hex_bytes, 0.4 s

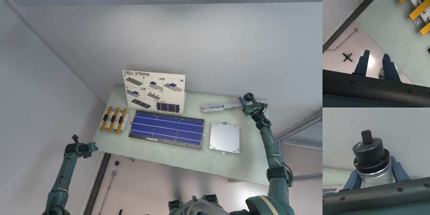R 418 992 538, -22 13 97, 97 4 22, 56. L -562 947 216, -8 98 19, 93 0 38, 30. Base. Camera 1070, -13 88 45, 99 14 0

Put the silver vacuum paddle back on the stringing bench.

7C47FF80280180980B93A800800800800800800B99800800800
